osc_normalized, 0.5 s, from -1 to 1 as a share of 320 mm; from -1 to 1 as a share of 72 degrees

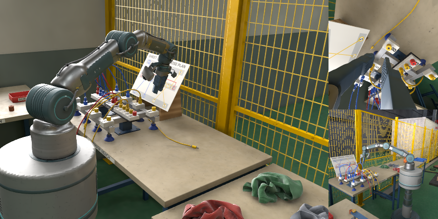R 646 455 1075, -11 27 -96, -88 -47 -3, 24. Base. Camera -117 -1101 1599, 44 83 -34, 89 -45 4

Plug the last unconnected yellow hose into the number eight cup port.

[0.149, -0.384, 0.123, -0.141, -0.101, 0.268, 0.47, 0.000, 0.000, 0.000]
